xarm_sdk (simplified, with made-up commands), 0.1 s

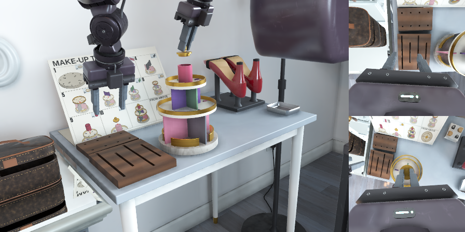R 430 83 297, 37 15 -92, 38 -92 0, 14. L 398 335 176, 34 0 -94, -1 -100 0, 56. Base. Camera -330 567 389, 82 -47 -32, -51 -86 -6
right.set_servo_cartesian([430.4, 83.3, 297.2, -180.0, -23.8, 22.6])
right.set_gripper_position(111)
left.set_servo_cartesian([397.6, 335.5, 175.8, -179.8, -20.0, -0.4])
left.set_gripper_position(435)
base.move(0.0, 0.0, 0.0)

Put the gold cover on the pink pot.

right.set_servo_cartesian([421.8, 88.1, 289.6, -179.8, -23.7, 22.5])
right.set_gripper_position(60)
left.set_servo_cartesian([397.7, 335.1, 175.6, -179.7, -20.0, -0.4])
base.move(0.0, -0.1, 0.0)
